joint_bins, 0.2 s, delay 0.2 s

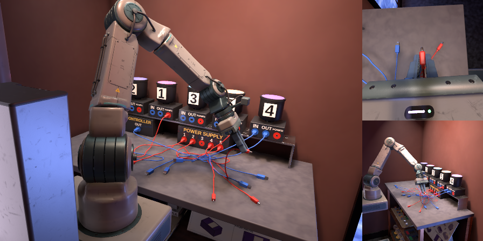R joints -32 31 -62 121 -11 28 74, 457 -255 154, 2 -58 -81, -100 -5 1, 12. Torso joints 511. Base. Camera -385 -375 502, 88 37 -30, 41 -91 6

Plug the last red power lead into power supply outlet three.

123 117 138 131 118 114 108 1 128 128 128 128
